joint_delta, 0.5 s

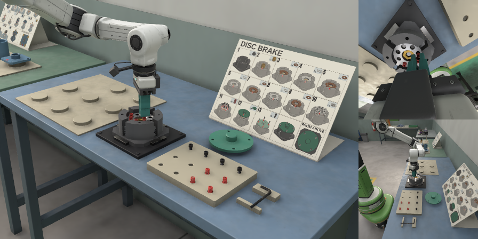R joints -34 61 100 113 -60 -93 -51, 637 -184 99, 0 0 -100, -50 -86 0, 10. Torso joints 565. Base. Camera -156 -1061 641, 66 61 -43, 69 -73 3

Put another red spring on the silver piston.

R496490513490514511507490 B500500500
